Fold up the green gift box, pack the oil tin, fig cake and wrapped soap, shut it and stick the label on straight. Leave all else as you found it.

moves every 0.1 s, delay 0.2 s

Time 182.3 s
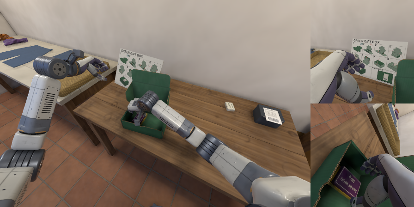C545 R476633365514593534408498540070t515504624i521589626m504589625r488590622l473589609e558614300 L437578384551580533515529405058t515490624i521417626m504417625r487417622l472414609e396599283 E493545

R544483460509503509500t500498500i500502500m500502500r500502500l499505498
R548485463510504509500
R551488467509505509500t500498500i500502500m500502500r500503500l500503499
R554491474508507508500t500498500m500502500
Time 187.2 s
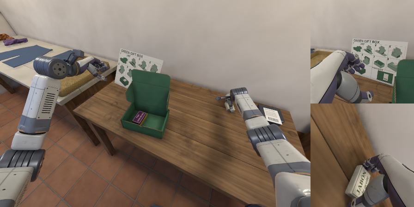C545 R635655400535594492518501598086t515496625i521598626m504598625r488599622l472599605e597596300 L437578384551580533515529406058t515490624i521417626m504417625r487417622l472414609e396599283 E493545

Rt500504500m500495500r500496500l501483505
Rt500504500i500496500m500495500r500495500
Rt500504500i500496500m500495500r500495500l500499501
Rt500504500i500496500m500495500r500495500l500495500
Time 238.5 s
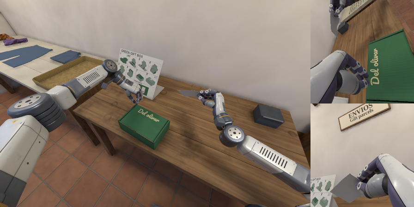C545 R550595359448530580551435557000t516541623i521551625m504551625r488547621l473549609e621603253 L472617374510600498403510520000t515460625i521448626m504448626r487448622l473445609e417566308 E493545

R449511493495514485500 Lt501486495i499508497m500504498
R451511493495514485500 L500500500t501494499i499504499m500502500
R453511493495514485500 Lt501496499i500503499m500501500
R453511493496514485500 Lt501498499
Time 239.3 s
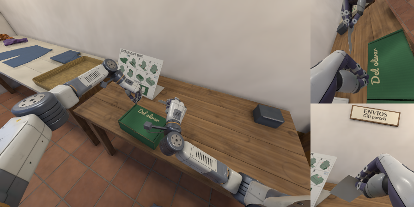C545 R516604355494551586543424549000t516540624i524550625m503551625r488547621l473549609e579629270 L472617374510600498403510521000t514460625i521451625m504450625r487449622l473447609e418566308 E493545

R460510494496514485500 Lm500501500
R460510494496514486500e445494512
R460511493496514486500e450486520
R461510494497514486500e455480527
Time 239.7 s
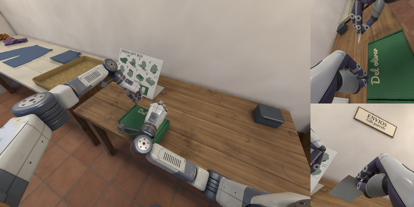C545 R498608352525554580535418545000t516540624i524550625m503551625r488547621l473549609e548631275 L472617374510600498403510521000t514460624i521451625m504450625r487449622l473447609e418566308 E493545

R471507495498511489500e465482521
R486504498498506494500e483490510
hold
hold
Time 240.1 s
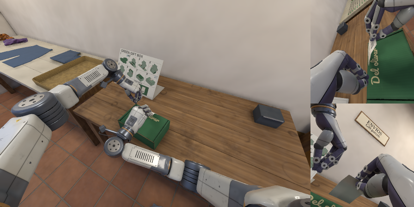C545 R486611350546551573529414542000t517540624i524550625m503551625r488547621l473549609e536625282 L472617374510600498403510521000t514460624i521451625m504450625r487449622l473447609e418566308 E493545

Lt501495499
hold
R502500500t502517493i496487494 Lt500495498i501499500 B500500502
R506500500500501500500 L499500500t500496498 B500500505
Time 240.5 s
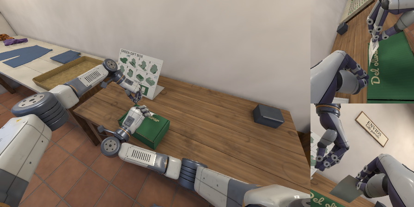C545 R486612349548551571528414543000t517540624i524550625m503551625r488547621l473549609e534624283 L472617374510600498403510521000t514460624i521451625m504450625r487449622l473447609e418566308 E493545

R509499501500502500500 B500500509
R512500502500503500500 B500500512
R514500502500503500500 B500500515
R517501502500504500500 B500500518
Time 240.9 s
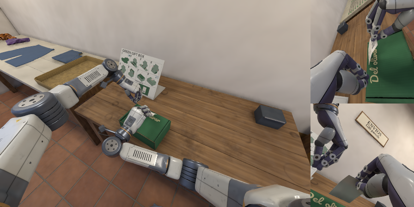C545 R487612349549551571529414542000t516540624i524550625m503551625r488547621l473549609e535625282 L472617374510600498403510521000t514460624i522451625m504450625r487449622l473447609e418566308 E493545

R519500501500504500500 B500500520
R521500501500505500500 B500500522
R521500501500505500500e514502503 B500500523
R521500501500505500500e514501503 B500500523
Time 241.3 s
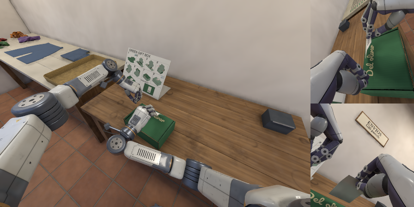C545 R495612350553551568531414541000t516540624i524550625m503551625r488547621l473549609e540626282 L472617374510599498403510521000t514460624i522451625m504451625r487449622l473447609e417566307 E493545

R522500501500505500500 B500500522
R521500500500505500500 B500500522
R520500499500504500500i496486493m501493496 B500500521
R518500499500504500500 B500500519
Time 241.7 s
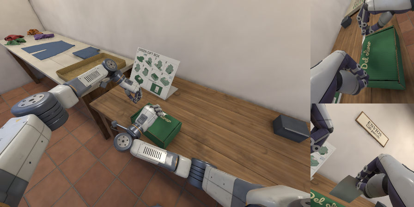C545 R503611350557551564534414539000t516540624i524550625m503551625r488547621l473549609e544626283 L472617374510599498403510521000t514460624i522451625m504451625r487449622l473447609e418566308 E493545

R516500500501504500500 B500500516
R513500500i501488495 B500500514
R510500500500502500500 B500500511
R507500499 B500500507
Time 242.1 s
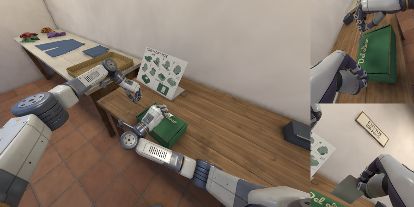C545 R510612350560551561536414537000t514540624i518550625m504551624r488547621l473549609e548627282 L472617374510599498403510521000t514460624i522451625m504451625r487450622l473447609e418566308 E493545

R504500499i498486494m501494497 B500500504
R502500500
hold
Ri502487495
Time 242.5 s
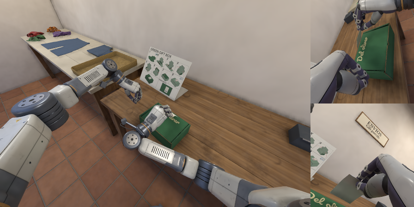C545 R513611349561551560536414536000t516540624i521551625m504551624r488547621l473549609e550628282 L472617374510599498403510521000t514460624i522451625m504451625r487449622l473447609e418566308 E493545

hold
hold
R497510499497495496500e504505490
R495519498495491493500t501516494i500486494m500496498e506510480
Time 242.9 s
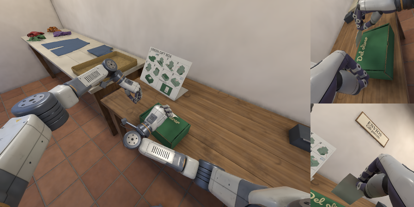C545 R514611350561551560536414536000t516540624i519551626m504550624r488547621l473549609e550628282 L472617374510600498403510521000t514460624i522451625m504451625r487449622l473447609e418566308 E493545

R496522497495493494500e503512475
R497517498e497510478
R496516497e494507484
R495516495 L502501499
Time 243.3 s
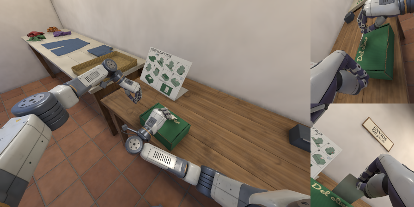C545 R512617349560550562528414543000t515540624i517550625m504550624r488547621l473549609e551631276 L472617374510600498403510521000t514460624i522451625m504451625r487450622l473447609e418566308 E493545

R493517493 L516504494501499500500
R493517492 L533509489501498500500
R492517492 L548512484502498500500
R493516493 L554514482e509507501
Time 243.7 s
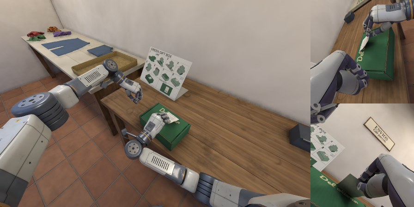C545 R510623347560550562527414543000t515540624i517550625m504550624r488547621l473549609e549633270 L474618374510600499403510520000t514460624i522451625m504451625r487450622l473447609e417566308 E493545

R494514494 L557514481501499500500e514506502
R496510495e495502491 L556514482e520507504
R497506497e496502492 L557514482500501499500e527509504
Rt501517493 L555514483499503498500e532510504
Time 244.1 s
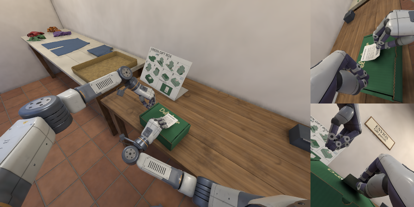C545 R507630345560550562527414543000t515540624i517550625m504550624r488547621l473549609e547633268 L494623367509600500402509518000t514460624i522451625m504451625r487450622l473447609e421569308 E493545

L550512485498504497500e534509503
L541510488497505496500
L524506493
Ri503485493m501497498 L510503497
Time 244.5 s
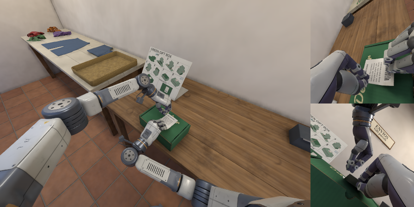C545 R507631344560550562528414543000t515540624i517551625m504550624r488547621l473549609e546634266 L517629359512599498403512522000t514460624i522451625m504451625r487450622l473447609e436574310 E493545

hold
hold
hold
L498506498500501500500
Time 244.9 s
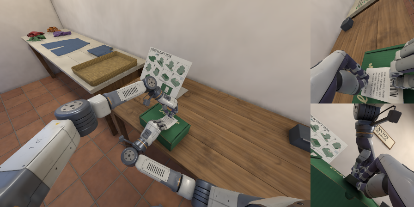C545 R507631344560550562528414543000t514540624i517551625m504550624r488547621l473549609e546634266 L522630358514599497404514524000t514460624i522451625m504451625r487450622l473447609e438575310 E493545

L496511496
Rt500516493m500497499 L496514496
L498512498
R500500500 L499510500
